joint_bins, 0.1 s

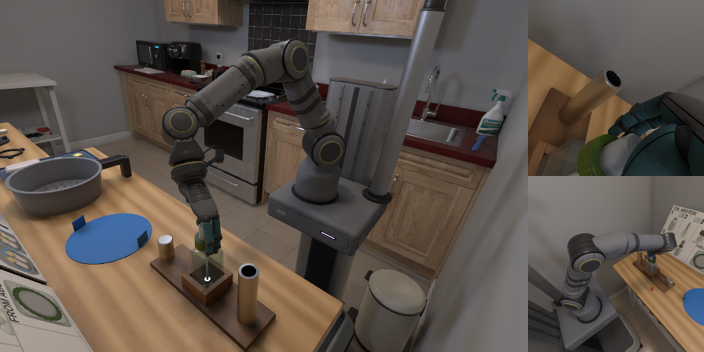R joints 40 26 31 95 27 58 -94, 498 -7 143, 0 0 -100, 38 92 0, 50, tips 13 8 105, 18 71 106, 3 71 106. Torso joints 579. Base. Camera 770 317 500, -72 -53 -46, -62 78 7

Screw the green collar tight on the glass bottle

119 144 130 104 111 155 109 160 128 128 128 128 128 128 128 128 128 128 128 128 128
